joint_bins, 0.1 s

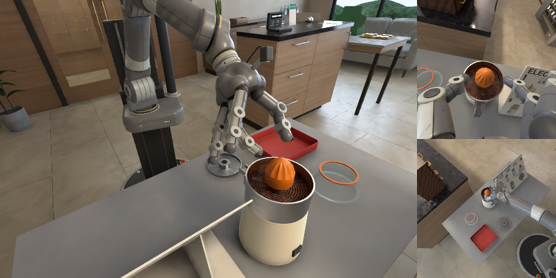R joints -24 20 -2 88 -17 26 88, 778 270 288, 74 21 -64, 37 -92 12, 73, tips 0 -50 176, 30 124 157, 0 47 178, -30 125 157. Torso joints 572. Camera 1097 63 536, -81 20 -55, 27 96 -6

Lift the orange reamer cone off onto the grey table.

128 129 128 128 128 128 128 123 128 128 128 128 128 128 128 128 128 128 128 128 128
